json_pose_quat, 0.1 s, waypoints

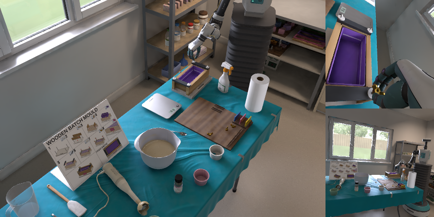R 397 -373 134, 1 1 -100, 66 -75 0, 9, tips 15 34 124, 24 57 125, 6 57 125, -10 42 58, -22 41 53. Base. Camera 2376 -112 1434, -72 -18 -67, -24 97 0
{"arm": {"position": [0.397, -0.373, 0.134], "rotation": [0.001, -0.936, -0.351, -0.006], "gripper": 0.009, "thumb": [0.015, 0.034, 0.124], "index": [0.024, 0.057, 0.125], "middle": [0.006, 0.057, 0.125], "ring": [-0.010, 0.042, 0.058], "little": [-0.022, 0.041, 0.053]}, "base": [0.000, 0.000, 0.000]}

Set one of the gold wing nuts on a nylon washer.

{"arm": {"position": [0.398, -0.373, 0.130], "gripper": 0.000, "thumb": [0.015, 0.039, 0.122], "index": [0.022, 0.054, 0.124], "middle": [0.006, 0.055, 0.124]}}
